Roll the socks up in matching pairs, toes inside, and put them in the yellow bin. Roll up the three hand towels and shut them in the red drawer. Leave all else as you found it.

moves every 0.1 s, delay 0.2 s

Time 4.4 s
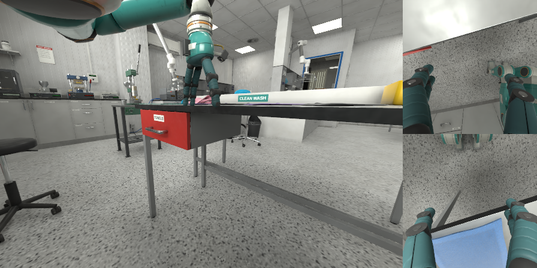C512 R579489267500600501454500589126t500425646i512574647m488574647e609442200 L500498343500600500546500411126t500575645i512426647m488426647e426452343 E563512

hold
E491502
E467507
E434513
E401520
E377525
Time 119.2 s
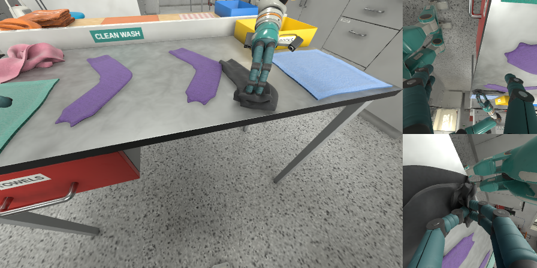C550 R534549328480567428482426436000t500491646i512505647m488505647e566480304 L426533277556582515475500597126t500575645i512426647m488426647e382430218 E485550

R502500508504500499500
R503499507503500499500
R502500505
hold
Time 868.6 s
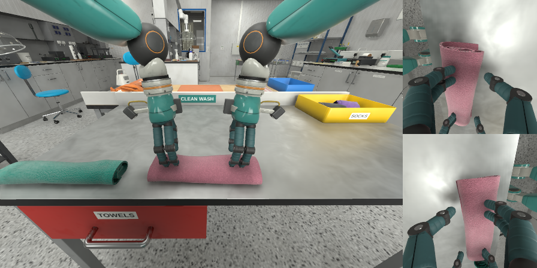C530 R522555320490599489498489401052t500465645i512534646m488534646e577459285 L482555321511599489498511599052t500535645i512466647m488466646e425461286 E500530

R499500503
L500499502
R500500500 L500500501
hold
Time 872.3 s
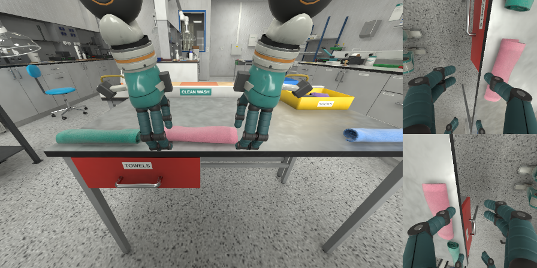C530 R524539318489596524500524403052t500465645i512534646m488534646e581436278 L480540320510597524500476597052t500535645i512466647m488466646e419439280 E500530

hold
hold
hold
hold
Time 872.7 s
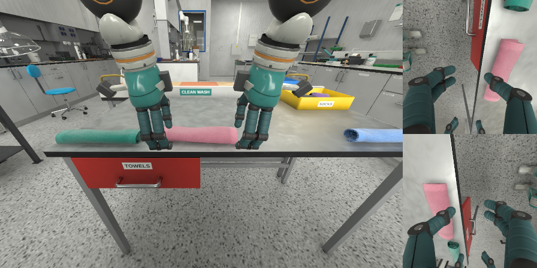C530 R524539318489596524500524403052t500465645i512534646m488534646e581436278 L480540320510597524500476597052t500535645i512466647m488466646e419439280 E500530

hold
E507510
E522532
E538557
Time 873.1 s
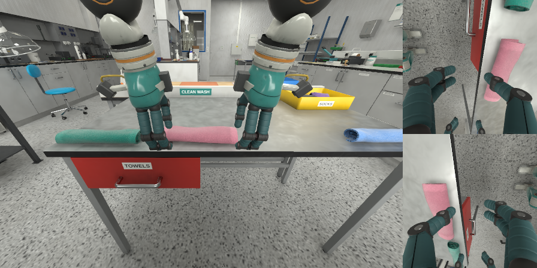C530 R524539318489596524500524403052t500465645i512534646m488534646e581436278 L480540320510597524500476597052t500535645i512466647m488466646e419439280 E500530

E546569
E539558
hold
hold
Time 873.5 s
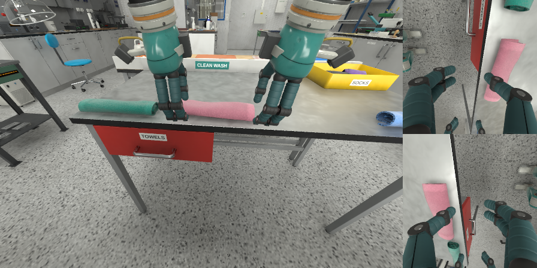C538 R533536317492596525490524403052t500465645i512534646m488534646e586432271 L490536323513597523510476597052t500535645i512466647m488466646e425436289 E506539

hold
hold
hold
hold
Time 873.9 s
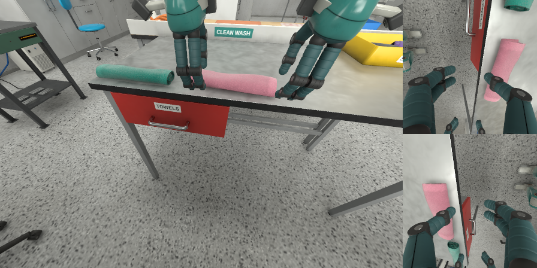C548 R542532314494596526480524405052t500465645i512534646m488534646e590429263 L500533325515597521520476595052t500535645i512466647m488466646e432432298 E512548

hold
L495505499502500500500t500495500i500505500m500505500
L489510499504500500500
L482516499506499500500t500495500i500505500
L478520498508499500500t500495500i500505500m500505500
L477522498509499500500t500495500i500505500m500505500
